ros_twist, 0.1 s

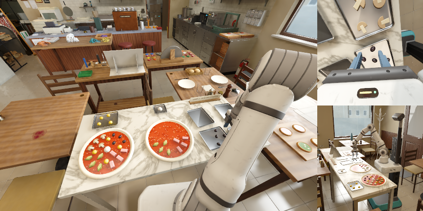R 420 -323 923, 0 0 -100, -99 11 0, 48. Base. Camera 7 143 1535, 74 -7 -67, -9 -100 0

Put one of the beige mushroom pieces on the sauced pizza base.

twist: {linear: {x: 0.010, y: -0.241, z: -0.040}, angular: {x: -0.01, y: 0.00, z: -1.30}}
gripper: {position: 0.048}
cmd_vel: {linear: {x: 0.000, y: 0.000}, angular: {z: 0.00}}
